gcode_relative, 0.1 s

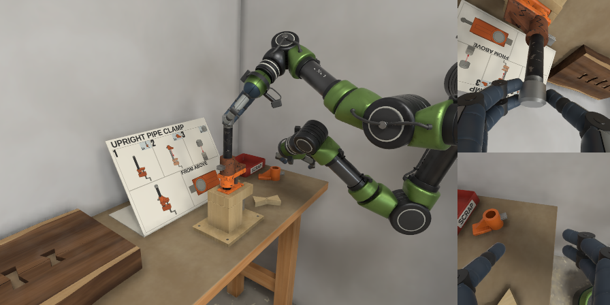R 462 -455 145, -28 -72 -63, -95 31 7, 74, tips 0 -46 145, 12 45 147, -12 45 147. L 688 -242 344, 61 -7 -79, 11 99 0, 27, tips 0 22 144, 12 -22 146, -12 -22 146. Base. Camera 611 558 528, 9 -94 -33, -100 -10 1

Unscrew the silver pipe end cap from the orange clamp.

T1 G91 G1 X0.0 Y0.0 Z0.0 A0.0 B0.0 C0.0 S74.4
T2 G91 G1 X0.3 Y0.3 Z0.3 A0.0 B0.0 C-6.1 S28.6
T2 M100 (thumb) 0.0 2.7 0.5
T2 M100 (index) 0.0 -2.8 0.6
T2 M100 (middle) 0.0 -2.7 0.6
